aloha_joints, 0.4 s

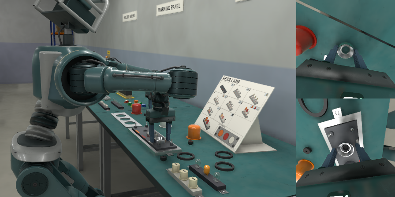R joints 92 40 -103 121 -95 79 -9, 366 -127 36, 0 0 -100, -100 0 0, 59. L joints 86 42 -102 40 -81 79 -82, 588 450 16, 0 0 -100, 98 17 0, 48. Torso joints 304. Base. Camera -113 -1164 419, 37 91 -19, 93 -37 2
[1.508, 0.726, -1.780, 0.706, -1.413, 1.375, -1.427, 0.44, 1.598, 0.701, -1.794, 2.111, -1.663, 1.387, -0.154, 0.54, 0.304, 0.000, 0.000, 0.000]

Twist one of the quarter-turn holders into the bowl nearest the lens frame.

[1.644, 0.840, -1.782, 1.032, -1.451, 1.464, -1.216, 0.41, 1.683, 0.854, -1.734, 2.192, -1.561, 1.466, -0.238, 0.35, 0.304, 0.000, 0.000, 0.000]
